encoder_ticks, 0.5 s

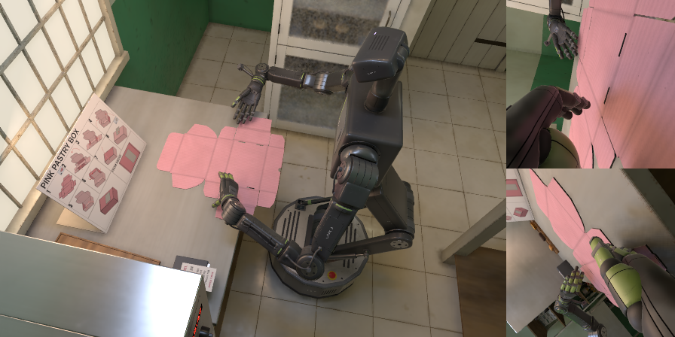R joints 23 36 -10 63 122 -90 69, 477 -234 901, -6 86 51, 29 50 -82, 29, tips 56 104 74, 27 141 100, 4 153 101, -17 142 101, -40 123 85. L joints 13 40 -17 103 85 -58 -98, 478 180 821, 61 -23 -76, 16 97 -16, 96, tips 17 9 123, 21 -106 124, 4 -106 125, -13 -107 122, -28 -104 102. Torso joints 400. Base. Camera 251 890 2075, 8 -56 -83, -98 -21 4
2306,2453,1932,2765,3433,1019,2829,29,56,104,74,27,141,100,4,153,101,-17,142,101,-40,123,85,2191,2505,1854,3217,3018,1393,938,96,17,9,123,21,-106,124,4,-106,125,-13,-107,122,-28,-104,102,400,0,0,2048

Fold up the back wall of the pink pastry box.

2359,2438,1943,2717,3424,915,2617,30,56,104,74,27,145,95,5,153,101,-18,145,97,-40,123,85,2160,2488,1831,3317,2961,1434,951,96,16,11,124,21,-106,124,4,-106,125,-13,-107,122,-28,-104,102,400,0,0,2048
